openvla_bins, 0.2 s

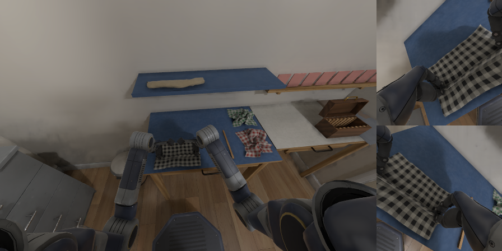R 45 152 685, 2 84 55, -14 -54 83, 0, tips 16 42 124, 25 51 126, 7 52 126, -10 43 56, -22 41 51. L -154 167 674, 4 84 55, 5 55 -84, 0, tips 15 -42 125, 24 -52 126, 8 -53 126, -10 -43 56, -22 -42 51. Base. Head -6 49. Camera 1443, 0 -66 -75

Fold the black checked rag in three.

128 129 130 128 128 128 0 128 128 128 128 128 128 128 128 128 128 128 128 128 128 128 128 130 129 128 128 128 0 128 128 128 128 128 128 128 128 128 128 128 128 128 128 128 128 128 128 128 128
